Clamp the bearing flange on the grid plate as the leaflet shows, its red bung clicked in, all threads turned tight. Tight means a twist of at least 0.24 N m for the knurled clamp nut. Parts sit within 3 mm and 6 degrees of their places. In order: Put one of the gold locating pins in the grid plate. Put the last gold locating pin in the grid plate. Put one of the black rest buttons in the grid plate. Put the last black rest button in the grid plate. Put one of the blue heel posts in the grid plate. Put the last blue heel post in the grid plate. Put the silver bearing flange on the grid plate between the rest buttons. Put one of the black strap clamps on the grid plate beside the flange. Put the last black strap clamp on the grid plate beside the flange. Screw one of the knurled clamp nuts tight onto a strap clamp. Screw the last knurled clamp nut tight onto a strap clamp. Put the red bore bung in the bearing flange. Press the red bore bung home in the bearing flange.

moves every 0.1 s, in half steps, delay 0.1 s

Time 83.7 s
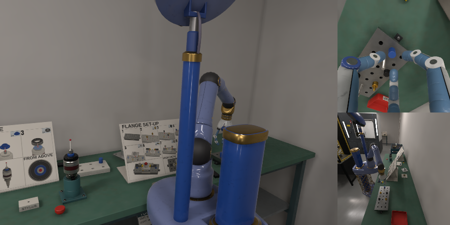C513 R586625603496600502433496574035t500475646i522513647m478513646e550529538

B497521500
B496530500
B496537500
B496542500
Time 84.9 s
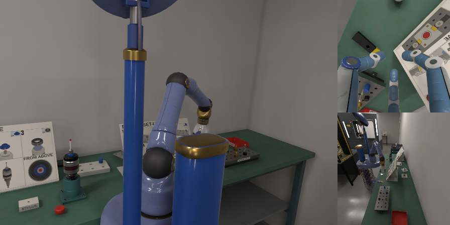C513 R546625570496600502433496574035t500475646i522512647m478513646e508529503

B498524500
B498515500
B499507500
hold
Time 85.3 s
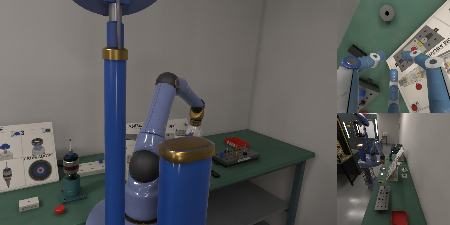C513 R538625564496600502433496574035t500475646i522512647m478513646e503529499

hold
hold
hold
R478500491
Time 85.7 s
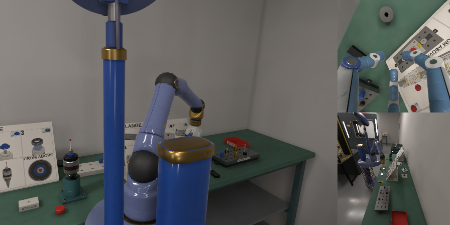C513 R538625564496600502433496574035t500475646i522512647m478513646e503529499

R452498482
R426496470
R407498463
R398498460498500499500
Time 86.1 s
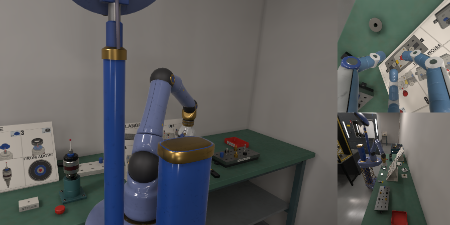C513 R523625558496600502433496574035t500475646i522512647m478513646e495522492

R398496460
R397496461
R397498461
R398498460
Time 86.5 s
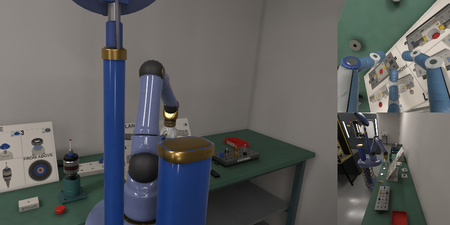C513 R501624549497600502433497574035t500475646i522512647m478513646e487516482

R398496460
R398496460497500501500
R400498461
R398498460
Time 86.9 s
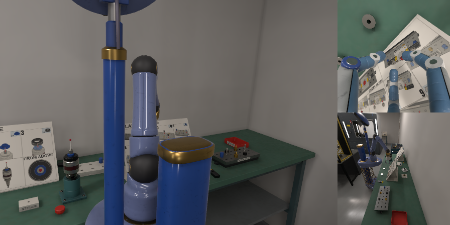C513 R478623540498600502433497574035t500475646i522512647m478513646e482513473

R398498460498500499500
R400496461
R398498460
R399498462
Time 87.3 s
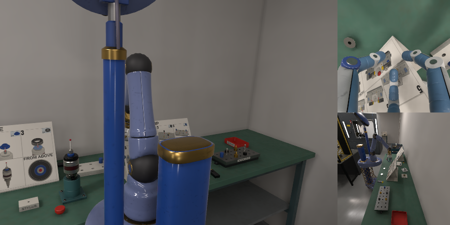C513 R455623531499600501433498574035t500475646i522512647m478513646e477512468

R397498468
R396502489
R397508513497500501500
R409512544i500501500
